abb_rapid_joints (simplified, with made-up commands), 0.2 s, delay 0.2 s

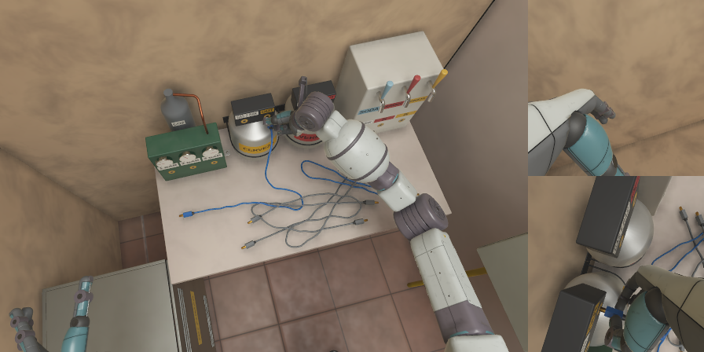R joints 87 28 -38 75 55 -92 146, 957 -179 215, 53 68 -51, -11 -54 -83, 1, tips 28 45 133, 27 76 136, 9 56 78. L joints 73 63 -12 135 22 -102 151, 653 438 566, 99 -11 -6, -9 -97 24, 119, tips 21 14 152, 30 -130 154, 6 -130 154. Torso joints 466. Base. Camera 451 107 1243, 32 -17 -93, -48 -88 0
T_ROB_R: MoveAbsJ [87.1,28.0,-38.4,75.3,55.2,-91.6,146.2], v10, fine, tool0;
T_ROB_R: g_MoveTo 0.6;
T_ROB_R: Set_thumb [28.1,45.0,133.2];
T_ROB_R: Set_index [27.0,76.2,136.1];
T_ROB_R: Set_middle [8.6,55.9,78.3];
T_ROB_L: MoveAbsJ [72.8,63.4,-12.1,135.5,21.6,-101.7,150.6], v10, fine, tool0;
T_ROB_L: g_MoveTo 119.0;
T_ROB_L: Set_thumb [21.4,13.7,151.9];
T_ROB_L: Set_index [29.9,-129.7,153.6];
T_ROB_L: Set_middle [5.8,-130.2,154.5];
Set_torso [465.9];
Set_base [0.0,0.0,0.0];

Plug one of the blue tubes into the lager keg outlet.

T_ROB_R: MoveAbsJ [86.4,28.2,-36.9,75.0,56.2,-90.1,146.0], v30, fine, tool0;
T_ROB_R: g_MoveTo 0.0;
T_ROB_R: Set_thumb [29.5,67.8,119.2];
T_ROB_R: Set_index [30.8,54.2,123.3];
T_ROB_R: Set_middle [8.6,56.2,78.5];
T_ROB_L: MoveAbsJ [73.0,63.2,-12.4,135.5,21.4,-101.8,150.6], v10, fine, tool0;
Set_base [0.2,0.0,0.0];
